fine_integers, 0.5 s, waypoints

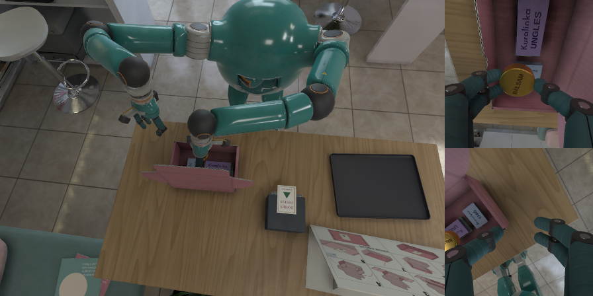R 440 -327 194, 15 -10 -98, -50 -86 1, 40, tips 0 -29 145, 12 28 147, -12 28 146. L 489 -170 124, -1 -15 -99, 100 3 -2, 38, tips 0 27 145, 12 -29 146, -12 -28 147. Base. Camera 754 -22 891, -36 -10 -93, -12 99 -5
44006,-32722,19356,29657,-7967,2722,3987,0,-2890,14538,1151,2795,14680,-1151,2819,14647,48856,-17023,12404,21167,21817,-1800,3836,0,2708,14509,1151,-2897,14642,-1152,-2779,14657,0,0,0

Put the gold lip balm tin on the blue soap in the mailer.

44004,-32724,19358,29669,-7970,2725,4024,0,-2851,14535,1151,2820,14687,-1152,2887,14691,49344,-21071,12298,21084,21650,-1852,2373,0,1912,14277,1152,-2218,14527,-1152,-2106,14531,2,4,1
